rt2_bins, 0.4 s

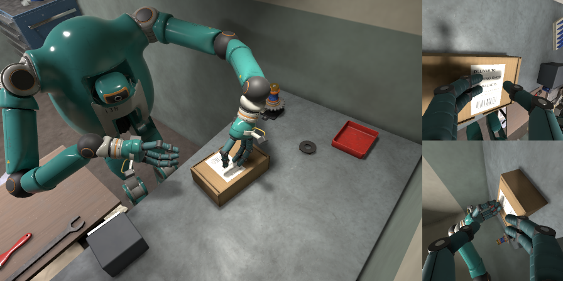R 502 -7 1011, 61 74 -27, -36 -5 -93, 43, tips 0 -31 145, 12 30 146, -12 30 147. L 605 127 954, 3 -47 -88, -1 -88 47, 34, tips 0 26 146, 12 -25 147, -12 -25 147. Base. Camera 1013 -211 1614, -57 38 -72, 64 76 -10

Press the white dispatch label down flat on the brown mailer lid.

0 128 128 128 128 128 128 167 128 128 128 128 128 128 128 128 128 93 129 118 128 128 128 185 128 128 128 128 128 128 128 128 128 128 128 128
